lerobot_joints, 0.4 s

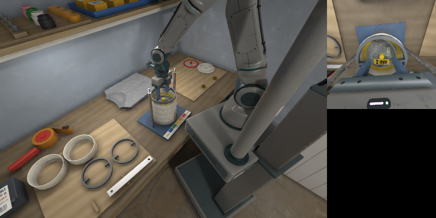R joints -40 19 -3 126 2 35 10, 367 236 200, -1 0 -100, 42 -91 0, 63. Torso joints 595. Base. Camera -195 511 736, 62 -30 -73, -47 -88 -3
{"j1.pos": -40.2, "j2.pos": 19.4, "j3.pos": -3.3, "j4.pos": 126.4, "j5.pos": 2.4, "j6.pos": 34.8, "j7.pos": 10.4, "grip.pos": 57, "t1.pos": 595.1, "forward.pos": 0.0, "left.pos": 0.0, "turn_left.pos": 0.0}

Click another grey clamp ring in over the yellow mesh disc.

{"j1.pos": -40.1, "j2.pos": 20.7, "j3.pos": -3.1, "j4.pos": 126.9, "j5.pos": 2.5, "j6.pos": 33.0, "j7.pos": 10.3, "grip.pos": 69, "t1.pos": 595.1, "forward.pos": 0.0, "left.pos": 0.0, "turn_left.pos": 0.0}
